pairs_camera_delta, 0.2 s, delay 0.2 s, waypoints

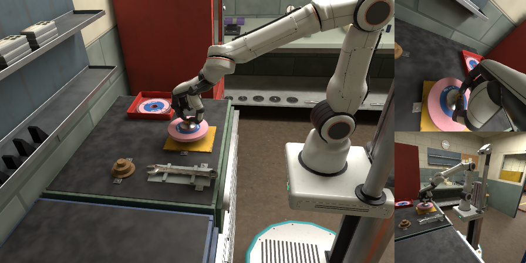R -34 -37 1087, 4 82 56, -75 -35 56, 4, tips 23 48 154, 26 82 156, 9 64 88, -14 61 79, -31 59 73. Base. Camera 667, -5 -82 -57

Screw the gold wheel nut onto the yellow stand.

position x=+0 y=+4 z=-1 rotation rx=+2.1 ry=+34.5 rz=+23.6 grip=-4 thumb thumb_x=+4 thumb_y=+7 thumb_z=-2 index index_x=+1 index_y=-7 index_z=-3 middle middle_x=+0 middle_y=-1 middle_z=+0 ring ring_x=+0 ring_y=-1 ring_z=+0 little little_x=+0 little_y=+0 little_z=+0 | base forward=+0 left=+0 turn_left=+0.0
